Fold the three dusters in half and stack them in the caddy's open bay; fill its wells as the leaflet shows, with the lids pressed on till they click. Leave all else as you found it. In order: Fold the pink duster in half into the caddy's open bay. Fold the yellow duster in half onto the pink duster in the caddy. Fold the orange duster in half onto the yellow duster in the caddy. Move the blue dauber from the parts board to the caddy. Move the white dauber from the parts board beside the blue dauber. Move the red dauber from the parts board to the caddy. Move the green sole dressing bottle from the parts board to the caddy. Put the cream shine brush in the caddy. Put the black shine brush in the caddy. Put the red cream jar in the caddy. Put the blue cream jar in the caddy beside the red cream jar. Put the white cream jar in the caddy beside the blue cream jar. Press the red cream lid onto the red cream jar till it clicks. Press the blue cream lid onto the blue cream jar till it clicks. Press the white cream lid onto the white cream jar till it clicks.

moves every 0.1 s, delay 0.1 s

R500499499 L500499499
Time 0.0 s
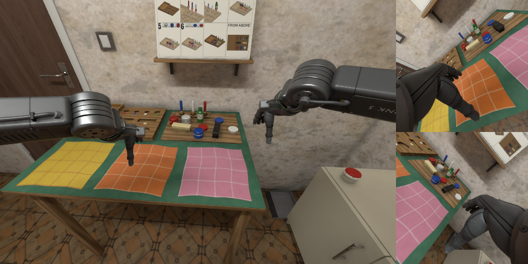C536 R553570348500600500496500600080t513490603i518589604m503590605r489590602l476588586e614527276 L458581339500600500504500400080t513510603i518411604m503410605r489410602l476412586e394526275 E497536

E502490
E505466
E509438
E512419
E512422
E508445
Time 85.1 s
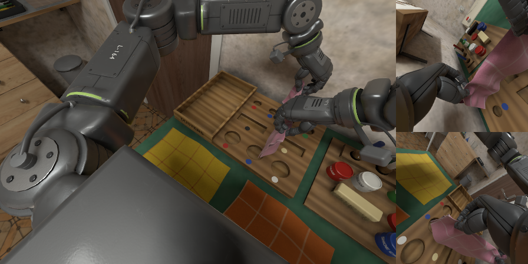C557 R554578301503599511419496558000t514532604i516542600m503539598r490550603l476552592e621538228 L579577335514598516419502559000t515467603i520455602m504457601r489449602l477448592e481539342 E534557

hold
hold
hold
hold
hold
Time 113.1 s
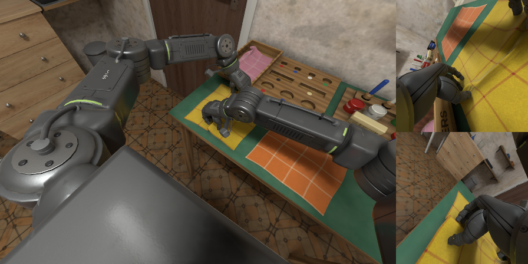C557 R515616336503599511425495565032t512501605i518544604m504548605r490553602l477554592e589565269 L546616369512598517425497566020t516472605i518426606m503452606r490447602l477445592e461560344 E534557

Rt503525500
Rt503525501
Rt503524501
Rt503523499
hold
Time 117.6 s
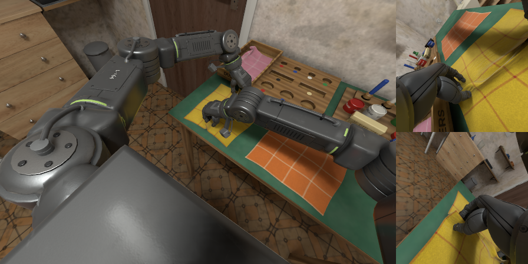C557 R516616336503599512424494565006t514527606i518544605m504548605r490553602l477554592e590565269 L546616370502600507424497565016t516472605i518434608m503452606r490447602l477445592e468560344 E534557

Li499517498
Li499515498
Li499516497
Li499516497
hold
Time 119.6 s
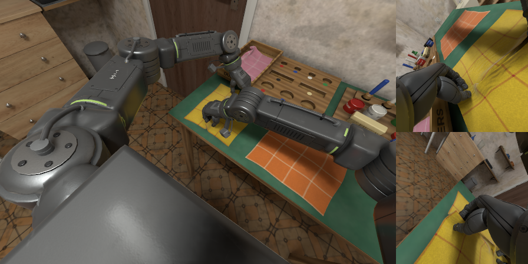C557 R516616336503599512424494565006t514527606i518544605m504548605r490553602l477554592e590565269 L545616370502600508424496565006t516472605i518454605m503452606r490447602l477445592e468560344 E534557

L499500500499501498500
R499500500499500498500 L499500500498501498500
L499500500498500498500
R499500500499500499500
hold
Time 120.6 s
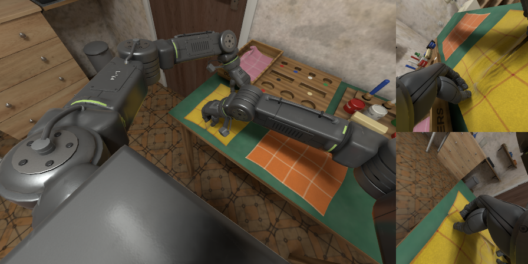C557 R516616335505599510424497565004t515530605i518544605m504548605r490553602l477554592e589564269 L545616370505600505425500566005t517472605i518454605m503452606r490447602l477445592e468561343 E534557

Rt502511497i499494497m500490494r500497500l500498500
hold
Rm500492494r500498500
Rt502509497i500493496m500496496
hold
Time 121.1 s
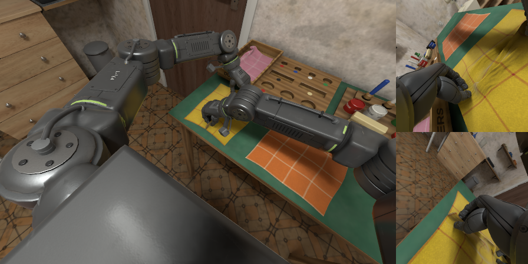C557 R516615335505599510424497565000t515532605i517544604m503541601r490550602l476553592e589564269 L545616370505600505425500566005t517472605i518454605m503452606r490447602l477445592e468561343 E534557

hold
Ri499492495m501497498
Ri499491495
Ri499491495
Ri499490494
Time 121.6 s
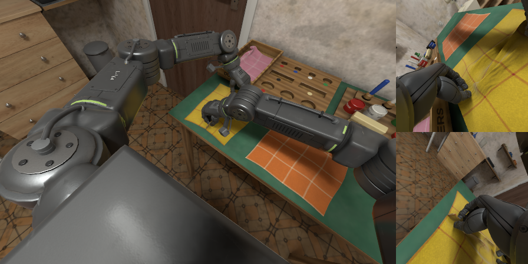C557 R516616335505599510424497565000t515532605i518544603m504540599r490550602l476552592e589564269 L545616370505600505425500566005t517472605i518454605m503452606r490447602l477445592e468561343 E534557

hold
hold
Ri500490494
hold
Lt501488497i500507496m501509494r500503500l500502500
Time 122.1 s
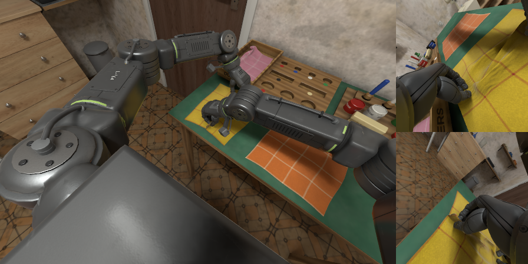C557 R516616335505599510424497565000t516531605i517543602m504539599r490550602l476552592e589564269 L545616370505600505425500566005t517472605i518454605m503452606r490447602l477445592e468561343 E534557

hold
Li500507496m501508494
Li499508495m500505495
Lt500489497i499509495
Li499509495
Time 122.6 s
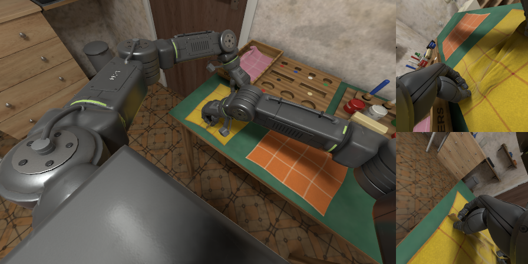C557 R516616335505599510424497565000t516531605i518542601m504539598r490550602l476552592e589564269 L545616370505600505425500566000t517470605i518456603m504459600r490450602l477447592e468561343 E534557

Li499509494
hold
Li498509494m501502499
hold
hold
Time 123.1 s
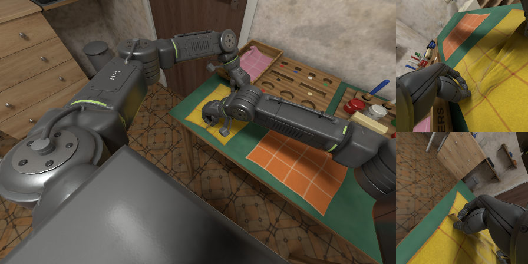C557 R516616336505599510424497565000t516531605i518542601m504539598r490550602l476552592e589564269 L545616370505600505425500566000t517471605i517459600m503460599r489450602l477447592e468561343 E534557

hold
hold
R500496499 L501498498
R500493499 L501494498
R500488498 L501488498
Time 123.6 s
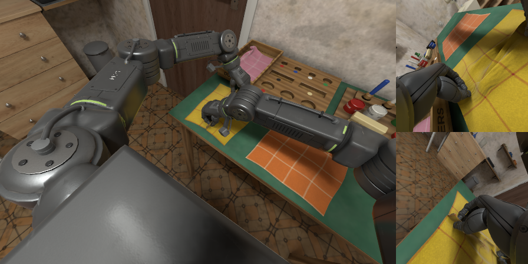C557 R516615336505599510424497565000t516531605i518542601m504539598r490550602l476552592e589564269 L545616370505600505425500566000t516471605i516460600m504460599r489450602l477447592e468561343 E534557

R501484498 L501484498
R501482498 L501481497501500499500
R501481498 L501480498
R500484498 L501483498
R500488498 L501487498
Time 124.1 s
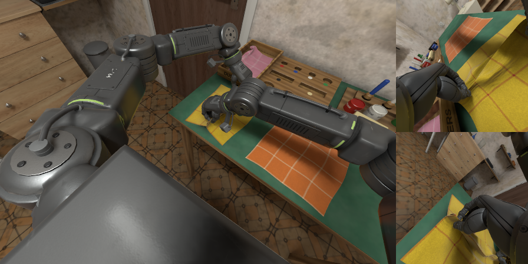C557 R516609335505599510424497565000t516531605i518542601m504538598r490550602l476552592e590561269 L545610369505600506425500566000t516470605i516461599m504462598r489450602l477447592e466558344 E534557

hold
hold
R500498499
hold
hold
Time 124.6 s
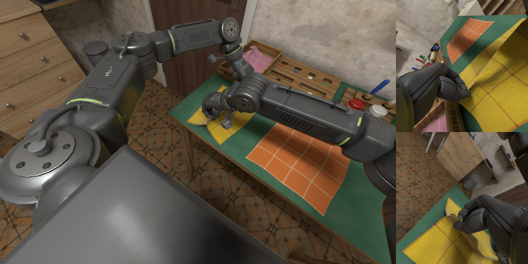C557 R516607335505599510424497565000t516531605i518542601m504538598r490550602l476552592e590560269 L546607369506600506425500566000t516470605i516461599m504462598r489450602l477447592e466557344 E534557

hold
R501494498 L500493498501500500500
R501488498 L499487498
R500479498 L499478498502500499500
R500473498500501501500 L499473498502500498500
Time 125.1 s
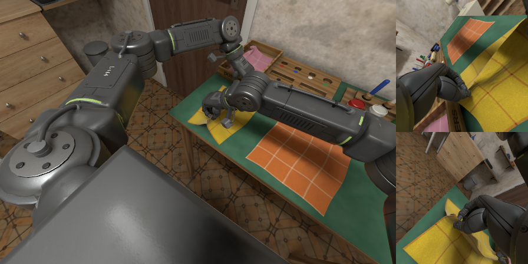C557 R516605335505599510424497565000t516531605i518542601m504538598r490550602l476552592e590559269 L546605369506600507425500566000t516470605i516461599m504462598r489450602l477447592e466556344 E534557

R501469498 L500469498502500498500e495486500
R502469497 L501467496502500498500e497485501
R506470494 L505469493502500498500e499483501
R510473490 L509471490502500498500e502486500
R515476487 L514475486e506490500
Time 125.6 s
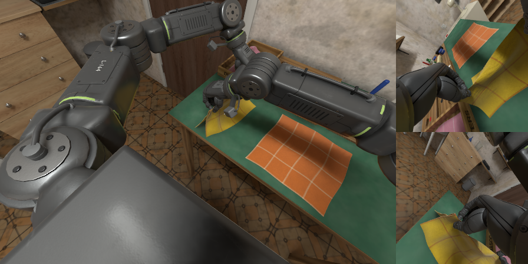C557 R516593334504599510425496566000t516531605i518542601m504538598r490550602l476552592e591553269 L546593368508599509425500566000t516470605i516461599m504462598r489450602l477447592e463551344 E534557

R519480483 L518480483501500500500e512491500
R522484481e521492485 L521485480
R523488479e522494483 L523488479
R523490479e522493480 L524489479
R523492479 L524491479
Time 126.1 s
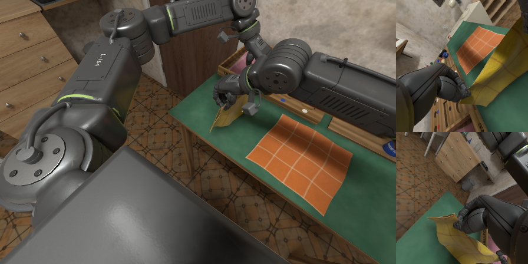C557 R525585327504599510425496566000t516531605i518542601m504538598r490550602l476552592e601548262 L554585361509599511425499566000t516470605i516461599m504462598r489450602l477447592e468545344 E534557

R524492479 L524492479
R524492479 L524492478
R524492479 L524492478
R523493479500500500500 L523492479
R519494482 L519493482
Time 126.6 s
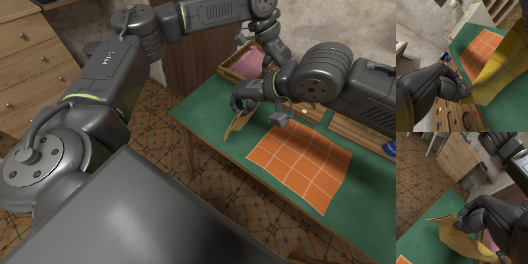C557 R533582319504599510425496566000t516531605i518542601m504538598r490550602l476552592e608547254 L563582354509599511425499566000t516470605i516461599m504462598r489450602l477447592e473544343 E534557

R515495486 L514495487
L508497492
R504498496 L503498496
hold
hold
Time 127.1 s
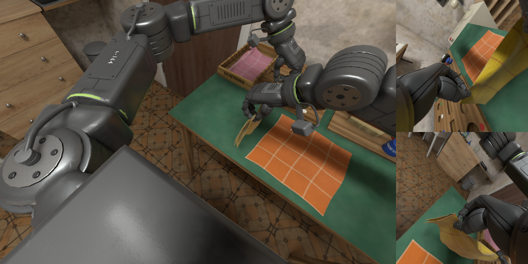C557 R539580314504599510425496566000t516531605i518542601m504538598r490550602l476552592e612547248 L569580349509599511425500566000t516470605i516461599m504462598r489450602l477447592e478543343 E534557

hold
R499500499
hold
hold
L499500499
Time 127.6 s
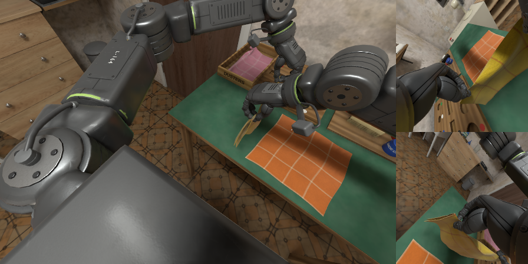C557 R539580314504599510425496566000t516531605i518542601m504538598r490550602l476552592e612547248 L569580349509599511425500566000t516470605i516461599m504462598r489450602l477447592e478543343 E534557

hold
hold
hold
hold
hold
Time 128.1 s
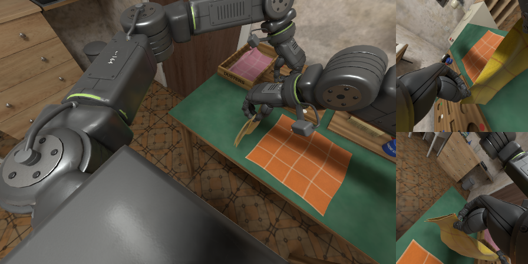C557 R539580314504599510425496566000t516531605i518542601m504538598r490550602l476552592e612547248 L569580349509599511425500566000t516470605i516461599m504462598r489450602l477447592e478543343 E534557

hold
hold
B504500500
B512500500
B521500500
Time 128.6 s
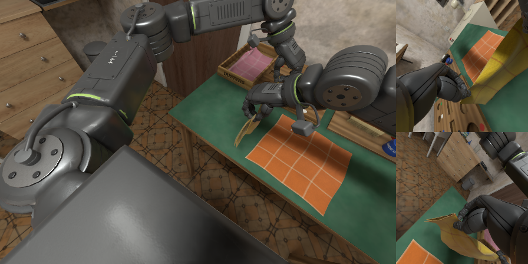C557 R539580315504599510425496566000t516531605i518542601m504538598r490550602l476552592e613547249 L569580349509599511425500566000t516470605i516461599m504462598r489450602l477447592e479544344 E534557

B530499500
B537499500
B544499500
L500499499 B549499500
B553499500
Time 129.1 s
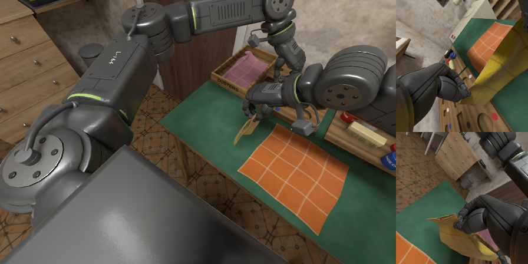C557 R539580315504599510425496566000t516531605i518542601m504538598r490550602l476552592e612547248 L569580349509599511425500566000t516470605i516461599m504462598r489450602l477447592e478544343 E534557

B555499500
B557499500
B558499500
B556499500
B553499500
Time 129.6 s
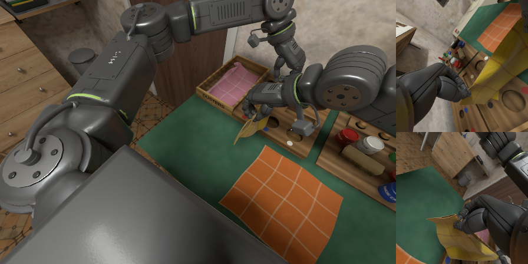C557 R539580314504599510425496566000t516531605i518542601m504538598r490550602l476552592e614547250 L569580349509599511425500566000t516470605i516461599m504462598r489450602l477447592e479543345 E534557

B549499500
B544499500
B537499500
B529499500
B521500500
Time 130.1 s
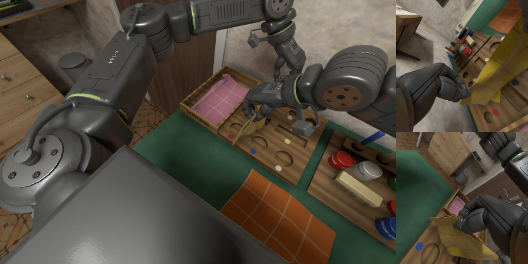C557 R539580314504599510425496566000t516531605i518542601m504538598r490550602l476552592e612547248 L568581348509599511425500566000t516470605i516461599m504462598r489450602l477447592e478543343 E534557

B512500500
hold
hold
hold
hold
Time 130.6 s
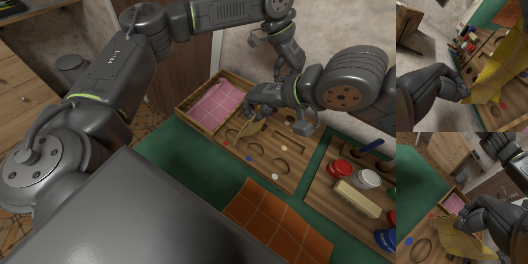C557 R539580314504599510425496566000t516531605i518542601m504538598r490550602l476552592e612547248 L568580349509599511425500566000t516470605i516461599m504462598r489450602l477447592e477543343 E534557

hold
hold
hold
hold
hold
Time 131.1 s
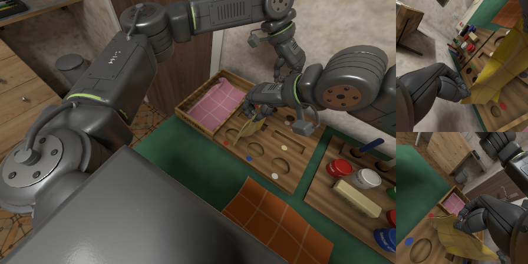C557 R539580314504599510425496566000t516531605i518542601m504538598r490550602l476552592e612547248 L569580349509599511425500566000t516470605i516461599m504462598r489450602l477447592e478543343 E534557

hold
B498500500
B491500500
B480500500
B467500500
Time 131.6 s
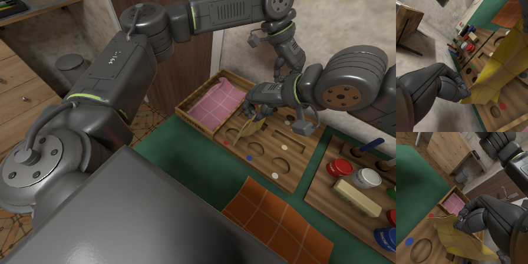C557 R539581314504599510425496566000t516531605i518542601m504538598r490550602l476552592e612547247 L568581348509599511425500566000t516470605i516461599m504462598r489450602l477447592e477543342 E534557

B455500500
B446500500
B439500500
B434500500
B431500500
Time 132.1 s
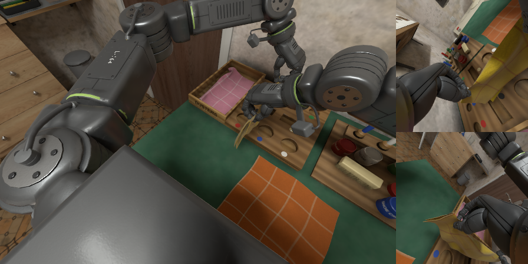C557 R539580314504599510425496566000t516531605i518542601m504538598r490550602l476552592e610547245 L568580348509599511425500566000t516470605i516461599m504462598r489450602l477447592e475543340 E534557

B431500500
B434500500
B438500500
B445500500
B453500500
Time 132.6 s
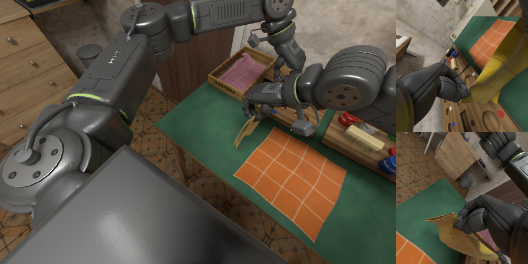C557 R539580315504599510425496566000t516531605i518542601m504538598r490550602l476552592e611547246 L569580349509599511425500566000t516470605i516461599m504462598r489450602l477447592e477544341 E534557

B464500500
B476500500
B489500500
hold
hold
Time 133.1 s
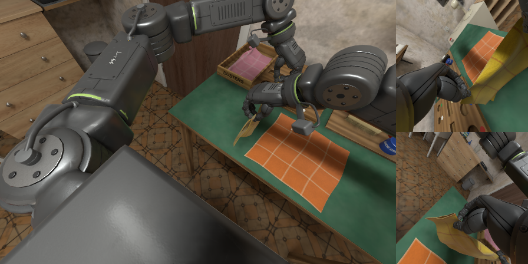C557 R540580315504599510425496566000t516531605i518542601m504538598r490550602l476552592e613548249 L569580349509599511425500566000t516470605i516461599m504462598r489450602l477447592e479544344 E534557

hold
hold
hold
hold
hold
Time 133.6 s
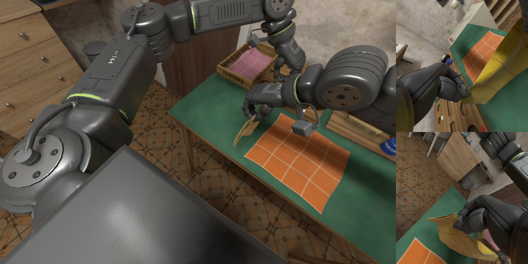C557 R539580314504599510425496566000t516531605i518542601m504538598r490550602l476552592e612547248 L569580349509599511425500566000t516470605i516461599m504462598r489450602l477447592e478543343 E534557

hold
hold
hold
hold
hold
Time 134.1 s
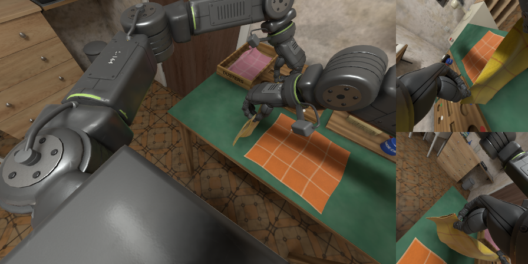C557 R539580314504599510425496566000t516531605i518542601m504538598r490550602l476552592e612547248 L569580349509599511425500566000t516470605i516461599m504462598r489450602l477447592e478543343 E534557

hold
R497502501 L497502501
R494504503 L494504503
R490508506 L490508506499500501500
R488511509 L488510509
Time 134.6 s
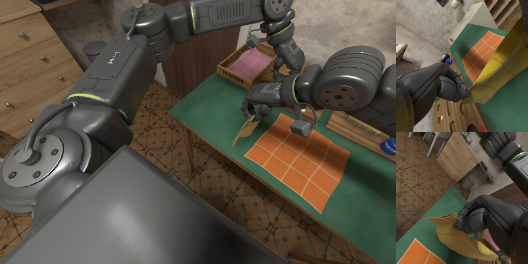C557 R538581315504599510425496566000t516531605i518542601m504538598r490550602l476552592e612548249 L568581349509599511425500566000t516470605i516461599m504462598r489450602l477447592e477544343 E534557

R486513510 L487512511498500501500
R486513511 L486513511
R486513511 L486513510499500501500
R486513511 L486513510499500501500
R486513510 L486513510499500502500
